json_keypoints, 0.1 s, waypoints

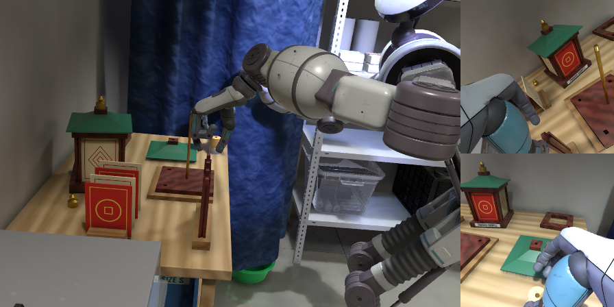R 718 -56 899, -16 48 -86, 95 32 0, 54, tips 21 21 153, 30 95 155, 6 96 154. L 581 422 1007, -1 0 -100, -95 -31 1, 17, tips 21 -32 153, 23 -84 155, 8 -54 93. Base. Camera 232 1475 1410, 25 -90 -35, -95 -30 10
{"right": {"points": [737.1, -113.6, 1002.7, 682.6, -68.2, 899.0, 753.0, -44.4, 899.0], "thumb": [21.1, 20.6, 153.0], "index": [29.7, 95.1, 154.9], "middle": [5.9, 95.5, 154.3]}, "left": {"points": [581.8, 422.8, 1127.1, 563.8, 416.7, 1007.2, 598.5, 428.2, 1007.0], "thumb": [21.2, -32.1, 153.2], "index": [22.6, -83.8, 154.9], "middle": [8.4, -54.2, 93.0]}, "base": [0.0, 0.0, 0.000]}

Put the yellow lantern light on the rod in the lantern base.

{"right": {"points": [736.4, -113.8, 969.1, 681.7, -68.4, 865.5, 752.5, -44.5, 865.5], "thumb": [21.7, 21.3, 153.2], "index": [29.7, 95.4, 154.9], "middle": [5.9, 95.7, 154.5]}, "left": {"points": [581.7, 423.8, 1127.2, 563.8, 417.8, 1007.4, 598.2, 429.2, 1007.1], "thumb": [21.9, -32.0, 152.7], "index": [23.1, -83.5, 154.4], "middle": [8.1, -54.2, 92.7]}, "base": [0.4, -0.1, 0.000]}
